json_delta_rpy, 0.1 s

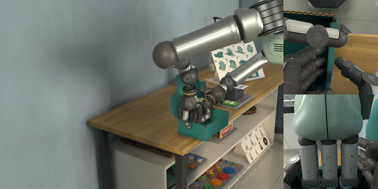R 432 113 852, 3 98 -19, 100 -3 4, 92, tips 0 -56 145, 23 54 146, 0 54 146, -23 53 146. L 431 114 816, 0 -9 -100, 2 100 -9, 15, tips 0 17 144, 23 -16 146, 0 -16 146, -23 -16 146. Base. Camera -364 1400 1473, 61 -73 -32, -77 -63 -4

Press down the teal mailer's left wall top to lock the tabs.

{"left": {"position": {"x": 0.2, "y": 0.8, "z": 14.9}, "rotation": {"roll": -0.5, "pitch": -0.2, "yaw": 0.0}, "grip": 0.20}}
